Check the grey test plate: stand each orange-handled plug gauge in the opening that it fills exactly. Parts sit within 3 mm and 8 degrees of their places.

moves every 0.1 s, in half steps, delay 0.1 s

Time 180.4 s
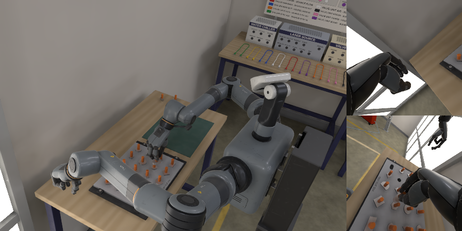C535 R505731491500600500443500418004t517535623i524554625m506556625r487542557e581682575 L433711429500600500584500446022t517473624i525434625m506434624r487460566e524648361

R480498401499462502500e418504446
R480500401499462502500e421502441
R481502402500464500500
R480506404500464500500
R482516408499464502500
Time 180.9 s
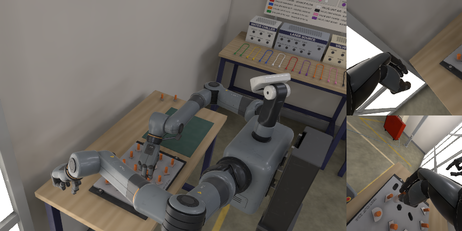C535 R500732464501600500476500403004t517535623i524554625m506556625r487542557e560683558 L433711429500600500584500446022t517473624i525434625m506434624r487460566e524648361

R487530433499470502500
R493542464500478500500
R497536487500488500500
R500524500
R502512501499500502500
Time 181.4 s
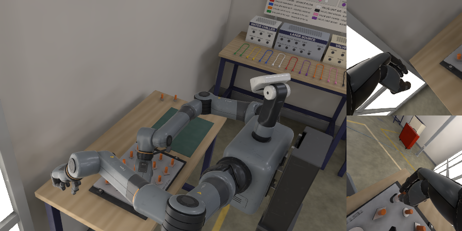C535 R498740454500600500494500400004t517535623i524554625m506556625r487542557e553688547 L433711429500600500584500446022t517473624i525434625m506434624r487460566e524648361

R500506500
R500502500
hold
hold
R502500501
R504504501494496501500
